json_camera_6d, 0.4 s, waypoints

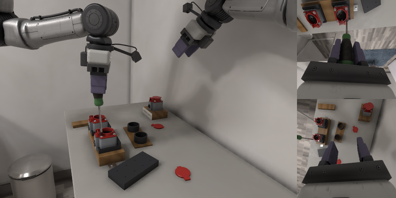R 116 -162 621, -51 55 66, 70 -19 69, 50. L -140 -33 520, -11 95 30, 15 31 -94, 29. Base. Camera 372, 4 -95 -30
{"right": {"position": [0.116, -0.162, 0.621], "rotation": [-0.508, -0.813, 0.285, 0.696, -0.192, 0.692], "gripper": 0.050}, "left": {"position": [-0.140, -0.033, 0.520], "rotation": [0.982, 0.064, 0.178, 0.150, 0.310, -0.939], "gripper": 0.029}, "base": [0.000, 0.000, 0.000]}

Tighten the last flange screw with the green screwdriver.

{"right": {"position": [0.116, -0.162, 0.621], "rotation": [-0.508, -0.813, 0.285, 0.696, -0.192, 0.692], "gripper": 0.050}, "left": {"position": [-0.140, -0.034, 0.522], "rotation": [0.993, 0.111, 0.031, -0.004, 0.302, -0.953], "gripper": 0.000}, "base": [0.000, 0.000, 0.000]}
